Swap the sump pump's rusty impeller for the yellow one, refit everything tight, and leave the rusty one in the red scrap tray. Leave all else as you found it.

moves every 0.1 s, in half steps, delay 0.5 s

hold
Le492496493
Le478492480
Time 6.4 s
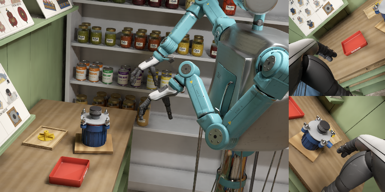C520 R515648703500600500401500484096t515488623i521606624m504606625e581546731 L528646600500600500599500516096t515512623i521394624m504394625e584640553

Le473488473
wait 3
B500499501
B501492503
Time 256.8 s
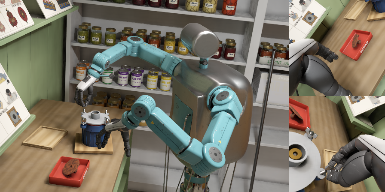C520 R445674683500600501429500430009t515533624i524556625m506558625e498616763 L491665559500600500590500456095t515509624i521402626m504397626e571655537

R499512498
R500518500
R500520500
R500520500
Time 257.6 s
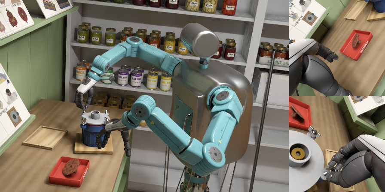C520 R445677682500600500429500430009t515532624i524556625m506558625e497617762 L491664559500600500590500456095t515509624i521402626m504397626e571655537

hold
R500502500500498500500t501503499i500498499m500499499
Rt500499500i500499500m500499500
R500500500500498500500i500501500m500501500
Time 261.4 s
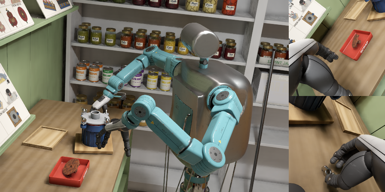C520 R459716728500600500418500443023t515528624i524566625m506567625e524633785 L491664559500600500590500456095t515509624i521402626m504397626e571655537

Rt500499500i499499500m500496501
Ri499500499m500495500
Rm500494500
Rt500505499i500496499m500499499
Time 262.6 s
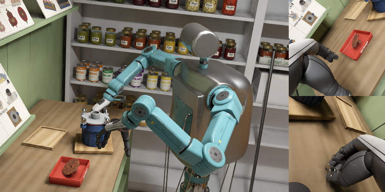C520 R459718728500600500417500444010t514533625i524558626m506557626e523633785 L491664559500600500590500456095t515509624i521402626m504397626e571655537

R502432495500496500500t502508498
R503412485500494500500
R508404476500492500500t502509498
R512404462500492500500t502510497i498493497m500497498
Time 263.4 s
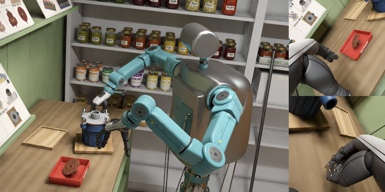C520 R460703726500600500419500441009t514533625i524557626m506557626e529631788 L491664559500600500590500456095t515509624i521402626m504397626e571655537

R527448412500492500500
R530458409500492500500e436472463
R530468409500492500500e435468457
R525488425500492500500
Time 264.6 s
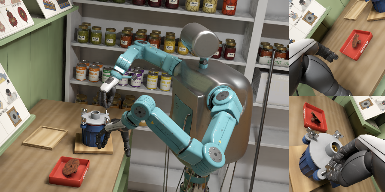C520 R472674686500600500429500430009t515533625i524557626m506557625e508623774 L491664559500600500590500456095t515509624i521402626m504397626e571655537

R497518499
R500520500
R501520502
R500518500
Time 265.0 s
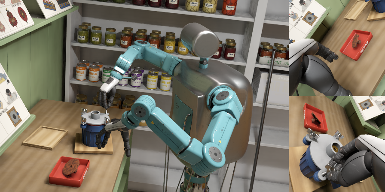C520 R472675686500600500429500430009t515533625i524557626m506557625e508623774 L491664559500600500590500456095t515509624i521402626m504397626e571655537

R500516500
hold
R500502500
hold
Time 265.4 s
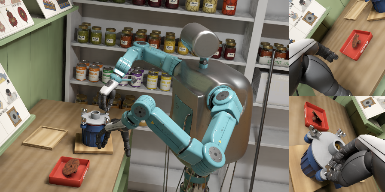C520 R472678686500600500429500430009t515533625i524557626m506557625e507624774 L491664559500600500590500456095t515509624i521402626m504397626e571655537

hold
Rt501505499i499496499m500499500
R500500500500498500500t500501500i500500501m500500501
Rt500499500i500501500m500501500
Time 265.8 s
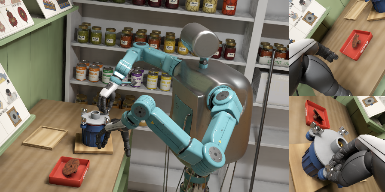C520 R472681686500600500429500430009t515533625i524557626m506557625e507625774 L491664559500600500590500456095t515509624i521402626m504397626e571655537

R500500500500498500500t500499500i500502500m500502500
Rt500498499i500502499m500503499
R500500500500498500500t500497500i500503500m500503500
R500496500t500492500i500509500m500509500
R500488500t500495500i500508500
R500472500
R498458501
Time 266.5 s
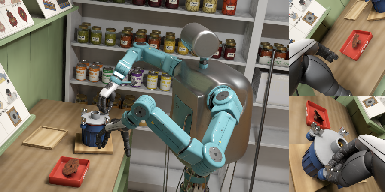C520 R472680686500600500430500429013t515531625i524560626m506559626e507625774 L491664559500600500590500456095t515509624i521402626m504397626e571655537

R483452511502494499500
R464450523502486499500
R446456534500482500500
R436466542500482500500
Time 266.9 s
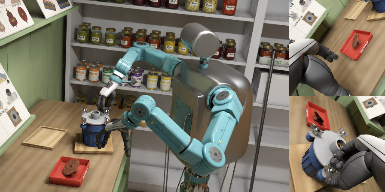C520 R472678686500600499430500428027t515525625i524568626m506568626e508624774 L491664559500600500590500456095t515509624i521402626m504397626e571655537

R440476537500484500500
R454484528500488500500
R476492514
R492496506501498502500e502494499
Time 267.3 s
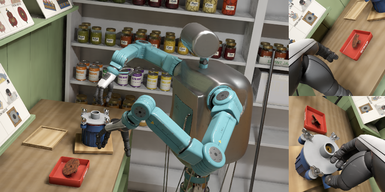C520 R467668689500600500435500424028t515525625i524568626m506568626e509622775 L491664559500600500590500456095t515509624i521402626m504397626e571655537

Re501494502
hold
hold
hold
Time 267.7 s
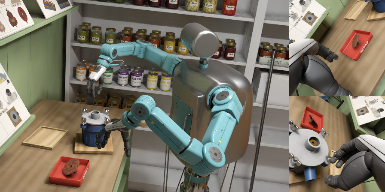C520 R456664697501600500443500418028t515525625i524568626m506568626e509622776 L491664559500600500590500456095t515509624i521402626m504397626e571655537

Rt505502500i500504500
R502500499t528514497i501518501m500512503
Rt547534485i502549492m500542502
Rt547551469i502561479m499570487
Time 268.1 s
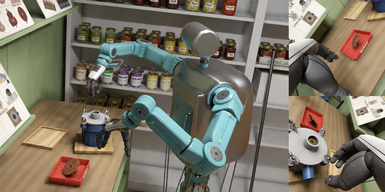C520 R455664697500600500444500417028t515525625i524568626m506568626e510621776 L491665559500600501590500456095t515509624i521402626m504397626e571654537

Rt522559457i501551474m498567476
Rt497549461i500529479m498540479
Rt486530476i500512489
Rt490513489i500503497m499501499
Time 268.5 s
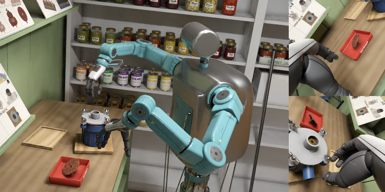C520 R456664697500600500444500417034t541537622i525589627m506583629e510621776 L491664559500600500590500456095t515509624i521402626m504397626e571654537

Rt494499504i501493507m500479513
Rt494489513i502481515m500423514
Rt487482518i502477517m501397476
Rt479480516i502482512m501420442
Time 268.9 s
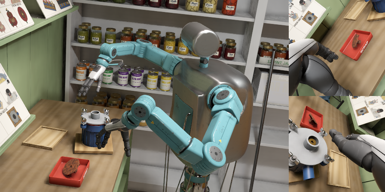C520 R456664697500600500444500417033t565596579i526640601m505647608e510621776 L491664559500600500590500456095t515509624i521402626m504397626e571654537

Rt481486509i501490506m501466444
Rt489493502i500491504
Rt496497499m500500492
Rt500498501
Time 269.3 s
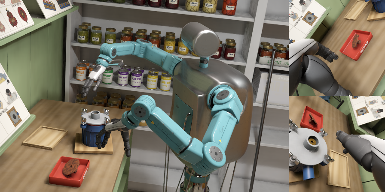C520 R456664697500600500444500417000t552593587i528625613m505574621e510621776 L491664559500600500590500456095t515509624i521402626m504397626e571654537

R516504501504502498500t500498501
R544512502508504494500t500499500
R569522503513508491500
R585532504516510487500
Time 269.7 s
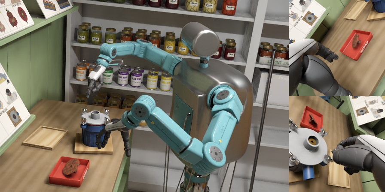C520 R456664697500600500444500417000t533580594i529611620m505540565e510621776 L491664559500600500590500456095t515509624i521402626m504397626e571654537

R576538504514510488500t499500500
R549542504512506492500
R523544502506504495500
R508540498
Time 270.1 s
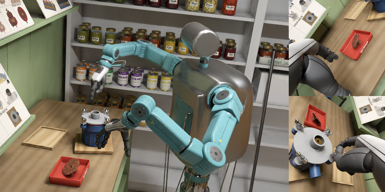C520 R464666697504600506441507419000t533578594i529610621m505540564e511622777 L491664559500600500590500456095t515509624i521402626m504397626e571654537

R502528499
R500514500
hold
R500500500
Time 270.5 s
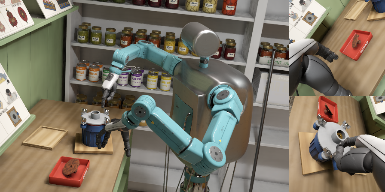C520 R476675698510599513438517424000t532578594i529610621m505540564e512623778 L491664559500600500590500456095t515509624i521402626m504397626e571654537

hold
R498500505
R497500515
R497500524
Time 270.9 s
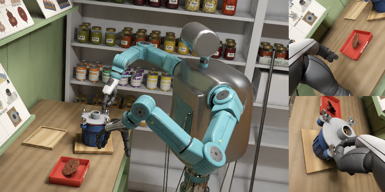C520 R476679698511599513438517424000t532578594i529610621m505540564e512624778 L491664559500600500590500456095t515509624i521402626m504397626e571654537

R500500527i500499501
R506500524
R512500519502500499500
R516500514i500495502
R519500506i500495502
